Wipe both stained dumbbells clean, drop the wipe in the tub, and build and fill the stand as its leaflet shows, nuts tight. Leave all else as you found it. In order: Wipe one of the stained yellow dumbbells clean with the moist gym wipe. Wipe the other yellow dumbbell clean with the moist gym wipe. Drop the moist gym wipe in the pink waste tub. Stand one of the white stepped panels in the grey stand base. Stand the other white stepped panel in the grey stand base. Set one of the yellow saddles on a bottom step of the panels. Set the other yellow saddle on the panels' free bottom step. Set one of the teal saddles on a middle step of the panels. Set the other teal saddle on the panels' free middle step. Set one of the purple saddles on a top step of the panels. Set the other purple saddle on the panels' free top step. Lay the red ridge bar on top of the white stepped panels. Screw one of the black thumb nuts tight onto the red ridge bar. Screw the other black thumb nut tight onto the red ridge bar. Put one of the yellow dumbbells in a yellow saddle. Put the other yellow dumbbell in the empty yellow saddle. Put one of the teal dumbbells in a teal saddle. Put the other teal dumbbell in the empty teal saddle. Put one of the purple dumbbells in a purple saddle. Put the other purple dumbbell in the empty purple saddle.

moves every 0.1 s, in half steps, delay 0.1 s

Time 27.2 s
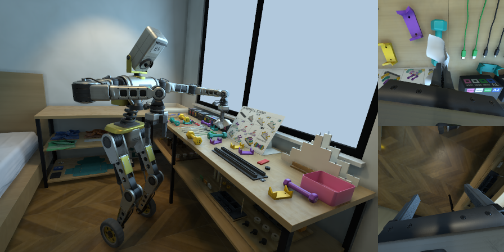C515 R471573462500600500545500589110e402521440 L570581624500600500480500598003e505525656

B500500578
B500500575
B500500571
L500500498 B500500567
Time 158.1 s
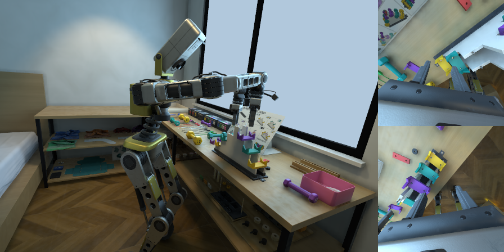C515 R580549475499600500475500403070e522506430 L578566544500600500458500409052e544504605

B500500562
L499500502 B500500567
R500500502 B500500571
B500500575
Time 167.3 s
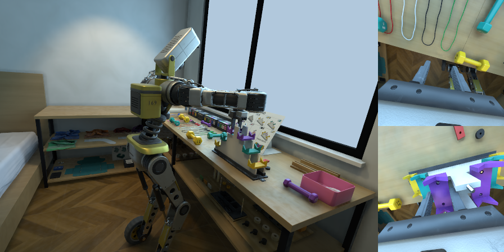C515 R574573517500600500542501409041e570518444 L503566627500600500548500412052e431504635

R500512500
hold
hold
R500502500500500500511
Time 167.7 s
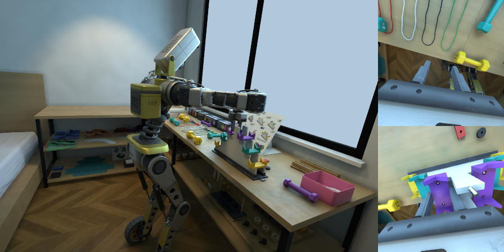C515 R574575516500600500542500409041e570519444 L502566627500600500548500412052e431504635

hold
hold
hold
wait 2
R500480500
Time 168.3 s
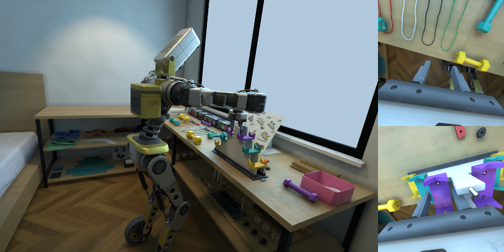C515 R574575516500600500542500409052e570519444 L503566627500600500548500412052e431504635

R500458500
R500432500
R502414501e499464504
R506418499
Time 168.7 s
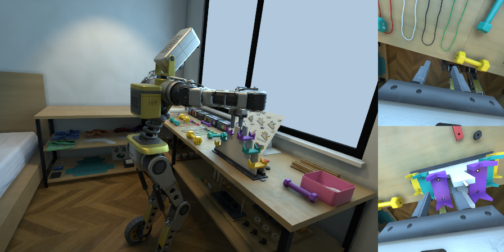C515 R574566516500600500542501409052e570516444 L503566627500600500548500412052e431504635

R514430498500498500500
R532450497500494500500
R548470496499494502500
R558494496498492499500
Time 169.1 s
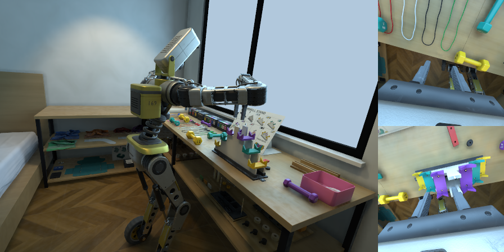C515 R577551516500600501544501410052e570511445 L502566627500600500548500412052e431504635

R562520494498492499500
R565550493500492500500
R565572493501492498503
R562584494501492498500
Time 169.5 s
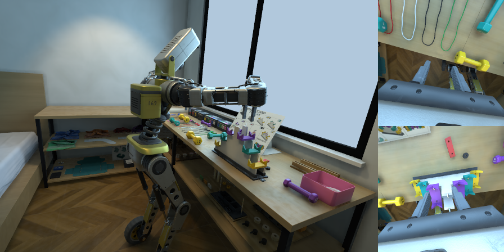C515 R591555515499600500549500413052e571512447 L502566627500600500548500412052e431504635

R558588496500492500500
R555590496500492500500
R554592495501492498500
R554590495501492498500e508522523
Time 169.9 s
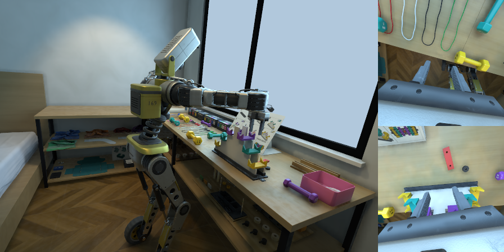C515 R604574514499600500555501416055e572519449 L503566627500600500548500412052e431504635

R554590495500494497500e509524532
R552586496501494498500
R548580496500494500500
R537560497501496498500
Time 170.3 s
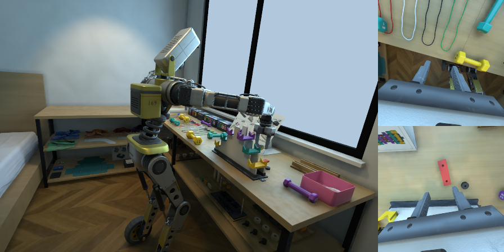C515 R616594512499600500559501419055e574525456 L503566627500600500548500412052e431504635

R523538499501496498500
R512516501
R503504502
hold
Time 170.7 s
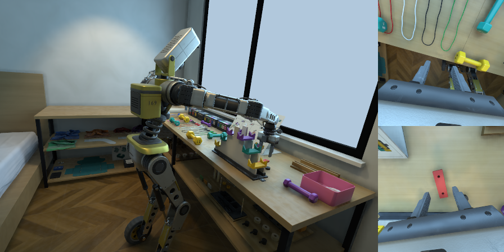C515 R622603512499600500561501421055e574530461 L503566627500600500548500412052e431504635

hold
R500512500
R500528500
R499544502
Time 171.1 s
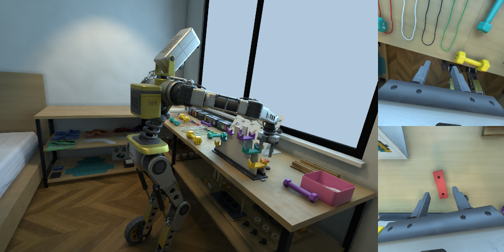C515 R622604512500600500561500421055e574530461 L502566627500600500548500412052e431504635

R499550502
R498542499498500499500
R500528500
R500516500
